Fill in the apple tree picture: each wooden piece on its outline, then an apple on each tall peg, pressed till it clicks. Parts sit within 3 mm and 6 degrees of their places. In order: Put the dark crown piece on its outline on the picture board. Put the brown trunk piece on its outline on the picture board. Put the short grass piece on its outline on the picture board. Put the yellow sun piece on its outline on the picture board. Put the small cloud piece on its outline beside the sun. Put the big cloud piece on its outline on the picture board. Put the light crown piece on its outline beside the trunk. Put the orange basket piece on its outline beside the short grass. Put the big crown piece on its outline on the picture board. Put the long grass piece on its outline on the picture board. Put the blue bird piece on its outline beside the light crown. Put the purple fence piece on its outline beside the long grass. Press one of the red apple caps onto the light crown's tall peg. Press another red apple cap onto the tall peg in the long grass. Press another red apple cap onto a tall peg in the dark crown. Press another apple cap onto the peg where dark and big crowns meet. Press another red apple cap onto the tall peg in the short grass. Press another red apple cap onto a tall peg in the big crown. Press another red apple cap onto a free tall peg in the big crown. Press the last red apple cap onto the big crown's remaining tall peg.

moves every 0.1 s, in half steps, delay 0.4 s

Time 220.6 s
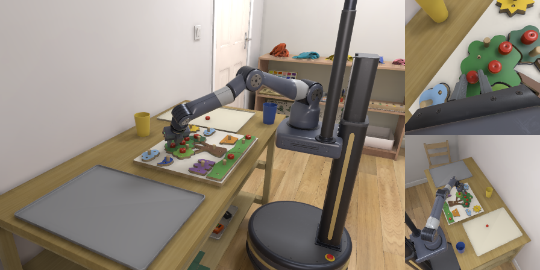C522 R468644572476582553591501541028e554567575

R502498501500500500506
hold
R503498503
hold
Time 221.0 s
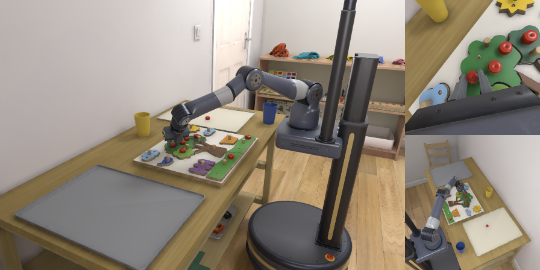C522 R468644572476582552591500541028e554567575

R502492501
R502484501
R505468507497500500500
R509456518497502500504
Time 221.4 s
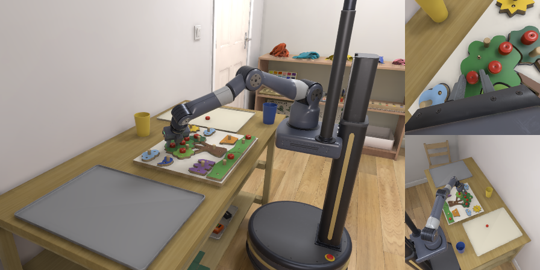C522 R468644572476582552591500541034e554567575

R519458543494504498500
R532472569491504495500
R540486594487506494500
R546494612482508493500
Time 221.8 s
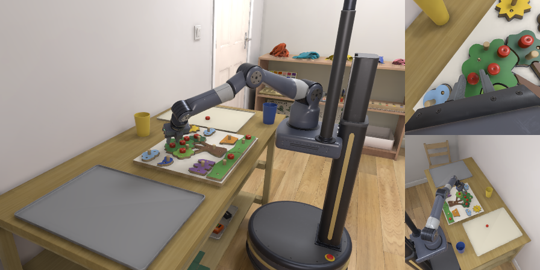C522 R468640573476582552591501540034e554564576

R548498618482508493500
R551496618482508493500
R551498615482508493500
R550498620482508493500
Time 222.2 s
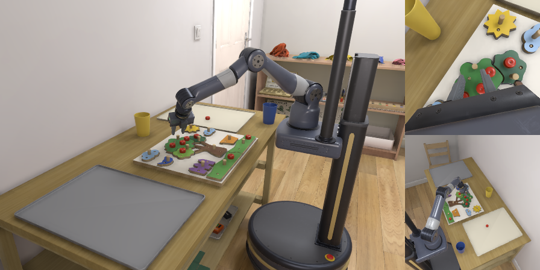C522 R475635589481587546593501537038e558549585

R550498620482508493500
R550498617482508493500
R550498617484508495500
R548498618483508496500
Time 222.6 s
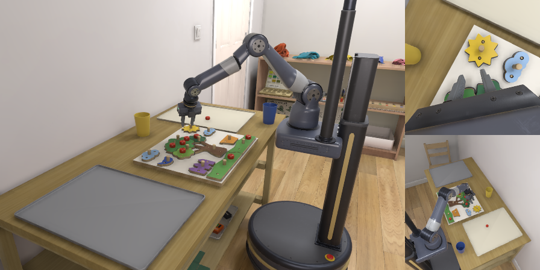C522 R486635615488593534595501531038e562535602

R551498618483508496500
R550498617483508496500
R548508618483508496500
R547520614483508496500
